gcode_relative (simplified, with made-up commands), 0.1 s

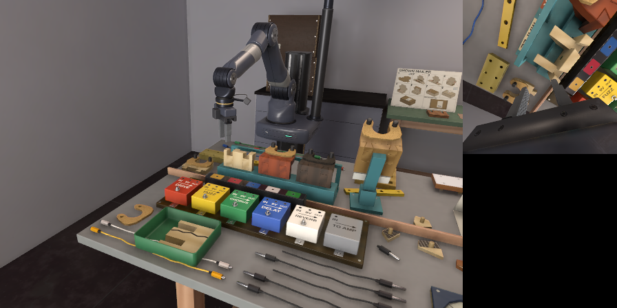R 624 -27 171, 0 1 -100, 62 79 1, 48. Base. Camera 1633 533 578, -82 -43 -38, -47 88 1

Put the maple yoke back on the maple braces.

G91 G1 X1.6 Y-10.9 Z-1.8 A-0.5 B-0.1 C-4.2 S48.1
